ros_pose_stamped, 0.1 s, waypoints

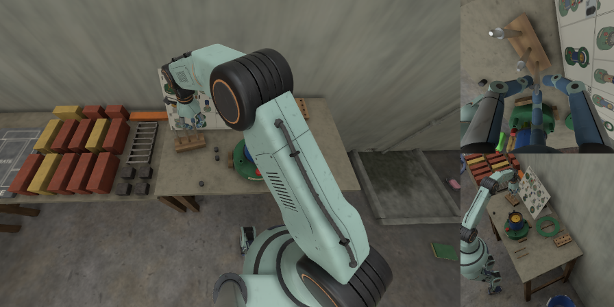R 491 373 156, -1 0 -100, 71 -71 0, 20, tips 0 -17 147, 16 9 147, -16 9 146. Base. Head 0 62. Camera 36 210 747, 46 0 -89, 0 -100 0
pose: {position: {x: 0.4912, y: 0.3733, z: 0.1562}, orientation: {x: -0.924, y: -0.383, z: 0.003, w: 0.001}}
gripper: {position: 0.0200}
thumb: {thumb_x: 0.0000, thumb_y: -0.0170, thumb_z: 0.1470}
index: {index_x: 0.0162, index_y: 0.0095, index_z: 0.1467}
middle: {middle_x: -0.0157, middle_y: 0.0092, middle_z: 0.1464}
base: {forward: 0.0000, left: 0.0000, turn_left: 0.000}
head: {pan: 0.001, tilt: 1.088}

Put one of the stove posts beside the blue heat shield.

pose: {position: {x: 0.4912, y: 0.3733, z: 0.1482}, orientation: {x: -0.924, y: -0.383, z: -0.003, w: 0.000}}
gripper: {position: 0.0082}
thumb: {thumb_x: 0.0000, thumb_y: -0.0095, thumb_z: 0.1469}
index: {index_x: 0.0111, index_y: 0.0058, index_z: 0.1466}
middle: {middle_x: -0.0106, middle_y: 0.0066, middle_z: 0.1464}
base: {forward: -0.0001, left: 0.0000, turn_left: 0.000}
head: {pan: -0.014, tilt: 1.069}
